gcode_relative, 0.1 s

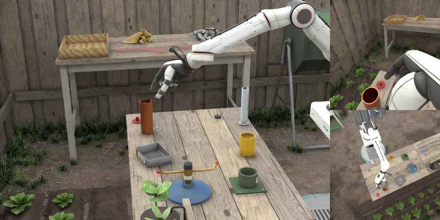R 892 -41 189, 59 10 -80, 17 -99 0, 55, tips 22 14 176, 22 119 178, 9 62 105, -14 57 94, -30 56 85. Base. Camera 911 1883 890, -3 -92 -38, -100 4 -3

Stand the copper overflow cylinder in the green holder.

G91 G1 X6.3 Y0.8 Z-8.4 A0.3 B0.2 C-0.2 S48.7
M100 (thumb) -0.1 3.2 0.0
M100 (index) 0.0 -2.6 0.0
